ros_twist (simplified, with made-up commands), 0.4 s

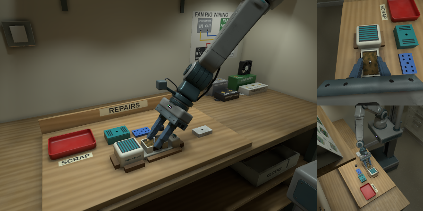R 435 433 58, -5 63 -77, 100 9 1, 37. Base. Camera -19 617 387, 84 -36 -41, -40 -92 0

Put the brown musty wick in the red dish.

twist: {linear: {x: 0.000, y: -0.001, z: 0.049}, angular: {x: 0.00, y: 0.00, z: 0.00}}
gripper: {position: 0.034}
cmd_vel: {linear: {x: 0.000, y: 0.000}, angular: {z: 0.000}}
